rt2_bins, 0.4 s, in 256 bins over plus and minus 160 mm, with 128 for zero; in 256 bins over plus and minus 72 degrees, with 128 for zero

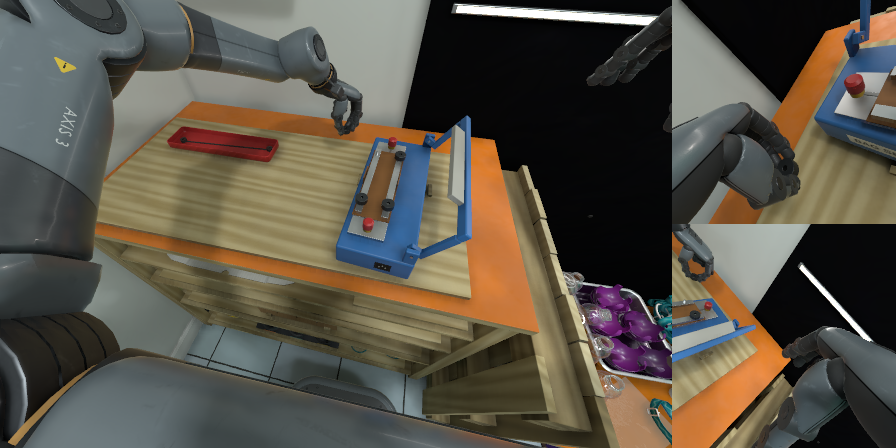R 522 -303 320, 0 0 -100, 97 26 0, 96, tips 17 -13 122, 29 106 123, 6 107 125, -18 107 121. L 729 107 98, 0 0 -100, -82 57 0, 16, tips 17 -29 123, 25 -62 124, 6 -62 124, -13 -40 60. Base. Camera 123 14 481, 59 12 -80, 19 -98 0

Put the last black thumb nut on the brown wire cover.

0 128 128 128 128 128 128 0 128 128 128 128 128 128 128 128 128 128 128 128 128 128 157 128 128 128 250 128 128 128 128 128 128 128 128 128 128 128 127 128 128 128
